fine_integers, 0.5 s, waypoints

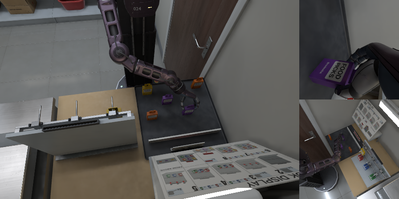R 565 163 953, 67 -2 -74, 3 100 0, 48, tips 13 10 105, 17 71 105, 3 71 105, -11 64 103, -23 66 91. Base. Camera 887 -150 1768, -44 13 -89, 21 98 4
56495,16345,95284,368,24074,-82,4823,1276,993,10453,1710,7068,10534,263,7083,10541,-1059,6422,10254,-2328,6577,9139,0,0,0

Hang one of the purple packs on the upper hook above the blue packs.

56461,15376,105173,372,24069,-75,3338,1372,2975,10157,1683,5711,10402,348,6231,10415,-1062,6402,10251,-2328,6591,9152,23,11,1
